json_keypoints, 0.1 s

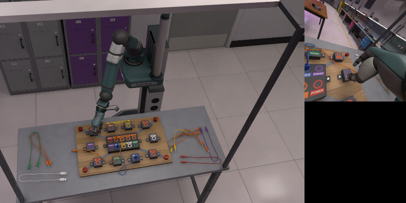R 370 487 141, 4 23 -97, 65 73 20, 17, tips 15 25 124, 15 69 126, 6 44 74. Base. Camera 459 1627 1846, -22 -60 -77, -97 22 10
{"arm": {"points": [364.8, 459.9, 257.6, 357.7, 473.6, 137.3, 381.5, 500.3, 144.4], "thumb": [15.0, 24.8, 124.3], "index": [15.3, 68.7, 125.7], "middle": [6.3, 43.9, 74.3]}, "base": [0.0, 0.0, 0.000]}

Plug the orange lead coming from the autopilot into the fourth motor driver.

{"arm": {"points": [381.1, 470.8, 257.8, 386.4, 476.2, 136.7, 407.3, 505.6, 144.5], "thumb": [15.2, 24.3, 124.3], "index": [15.2, 68.9, 125.7], "middle": [6.2, 43.9, 74.3]}}
